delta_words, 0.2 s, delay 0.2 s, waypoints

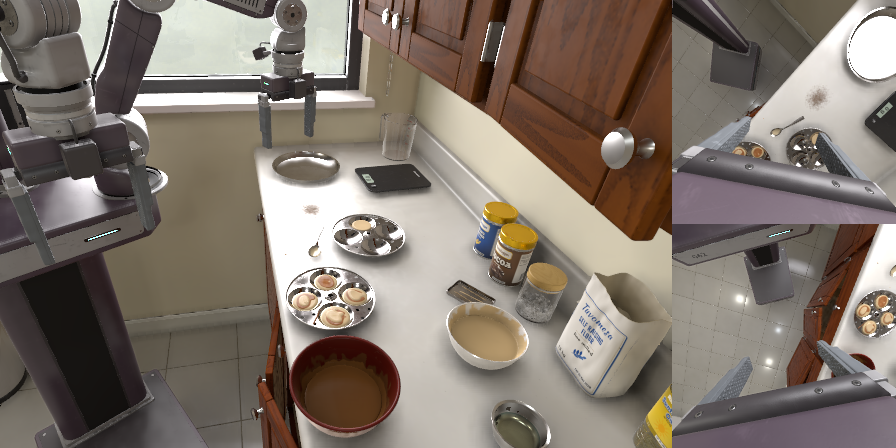R -288 325 447, 0 100 0, 74 0 67, 110. L -92 378 939, 0 100 0, 74 0 67, 110. Camera 652, 3 55 84, 100 -5 0

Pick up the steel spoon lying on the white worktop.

R down 40 L down 40 tipaway 0
